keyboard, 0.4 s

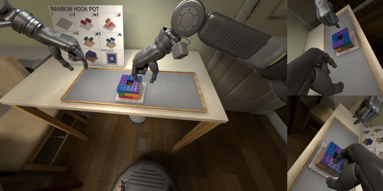R -3 272 285, 0 100 0, -99 0 14, 24, tips 15 20 124, 15 74 125, 7 44 74, -10 40 66, -21 39 60. L -267 235 328, 0 100 0, -99 0 -15, 25, tips 14 -20 124, 15 -75 125, 6 -44 74, -10 -40 66, -22 -39 59. Base. Head 6 39. Camera 1200, -2 80 61, 100 2 0

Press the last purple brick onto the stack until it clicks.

R> d50 r34 s4 e6 z22 thumb 0 -13 0 index 0 13 0 L> z23 thumb 0 14 0 index -1 -13 0
